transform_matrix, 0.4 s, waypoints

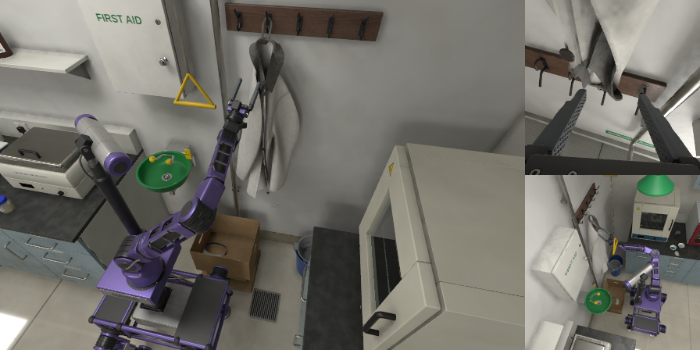R 333 610 1488, 18 82 55, -97 22 -1, 72. Camera 597 -403 2047, -14 68 -72, 98 20 0
matrix: 0.128 -0.975 0.184 0.333 0.531 0.224 0.817 0.610 -0.838 -0.007 0.546 1.488; gripper: 0.072

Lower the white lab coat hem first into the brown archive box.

matrix: 0.144 -0.971 0.190 0.341 0.571 0.238 0.785 0.666 -0.808 -0.004 0.589 1.556
